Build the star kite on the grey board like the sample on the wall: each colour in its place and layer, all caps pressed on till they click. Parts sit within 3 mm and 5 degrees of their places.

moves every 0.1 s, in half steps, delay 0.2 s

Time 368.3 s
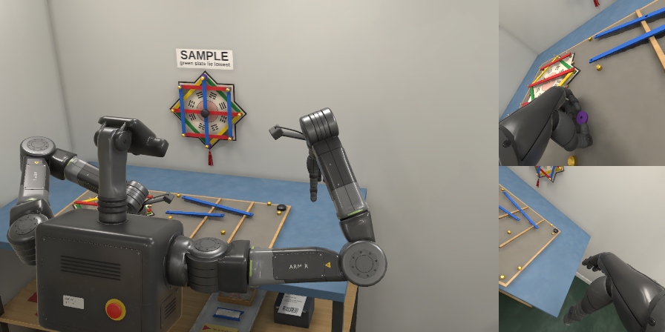C523 R540648548499600500529501596096t515488623i521606624m504606625r487607622l472604602e555663485 L413716606500600500522500403014t517474606i518432607m506457574r490459566l478461560e346644601

Lt500497500i500505500
Li500503500
Lt500499499i501502499m500500499r500500499l501500499
Lt500498499i501503498m500500497r500500497l501500497
L499496498t500497499i501505498
L499488498m500500497r500500497l501500497
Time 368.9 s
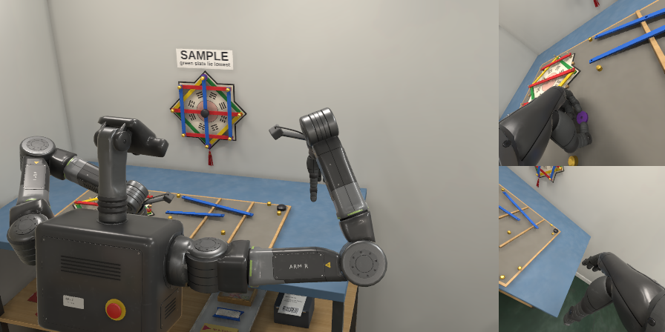C523 R540648548499600500529501596096t515488623i521606624m504606625r487607622l472604602e555663485 L413716606500600500522500403011t517472607i518436608m506457574r490459566l478461560e346644601

L499480498m500500497r500500497l500500497
L496472498m500500497r500500497
L496472498m500500497r500500497l500499498
L497476500
L500482500
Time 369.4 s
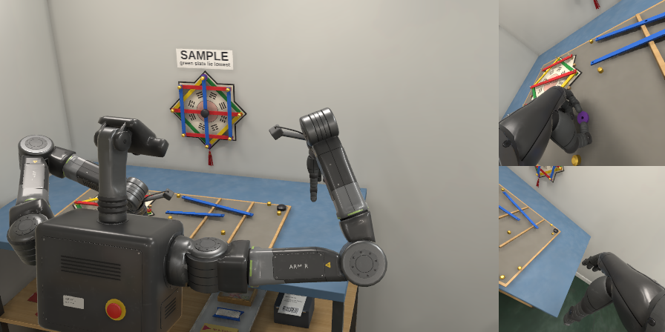C523 R540648548499600500529501596096t515488623i521606624m504606625r487607622l472604602e555663485 L413712606500600500522500403010t518472607i518436608m506457569r490460561l479461555e345642600

Lt500497498m500499499r500499499l500499499
L497496500
hold
hold
hold
